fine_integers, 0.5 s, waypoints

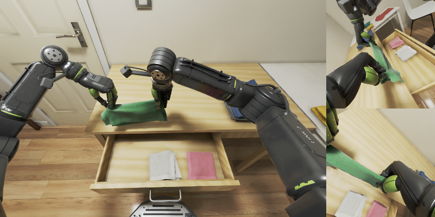R 468 21 942, -27 1 -96, 96 0 -27, 0, tips 15 37 125, 21 51 126, 2 49 125, -12 47 122, -27 87 110. L 466 215 950, -7 -11 -99, 0 99 -11, 0, tips 17 -36 124, 22 -51 126, 5 -49 126, -13 -47 122, -28 -49 109. Base. Head 0 49. Camera 102 2 1346, 66 0 -75, 0 -100 0
46797,2133,94241,-20778,-20726,2745,0,1494,3712,12463,2117,5091,12583,188,4853,12528,-1220,4692,12176,-2723,8714,10983,46621,21527,94967,-123,-30638,1643,0,1695,-3578,12446,2211,-5066,12580,523,-4884,12608,-1260,-4683,12169,-2797,-4898,10911,0,0,0,14,8516

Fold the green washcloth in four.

45800,2308,90293,-20502,-20475,3188,0,1995,7469,10477,1868,2778,11504,497,3908,11994,-1227,4806,12189,-2784,8794,10989,46131,21545,91495,-211,-30650,901,0,1993,-7273,10534,1787,-2693,11382,496,-3710,11954,-1261,-4685,12172,-2788,-4894,10912,2,-15,2,-4,8516
